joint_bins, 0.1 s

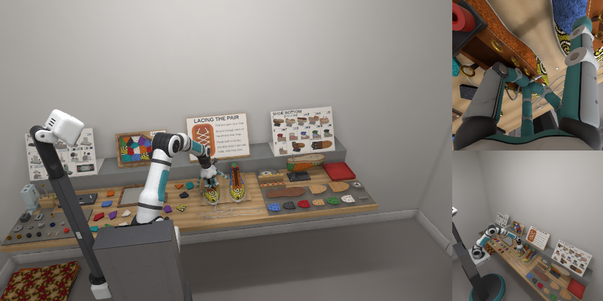R joints 26 35 96 -10 44 160, 575 -286 92, 2 -15 -99, -100 -1 -2, 2, tips 0 -10 133, 100 -32 140, 7 9 133, -4 3 134, -89 -29 145. Torso joints 693. Base. Camera -833 -279 1203, 85 -6 -53, -10 -99 -5

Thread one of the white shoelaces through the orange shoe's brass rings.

128 128 128 126 129 132 0 128 128 128 128 128 128 128 128 128 128 128 128 128 128 128 128 128 128 128
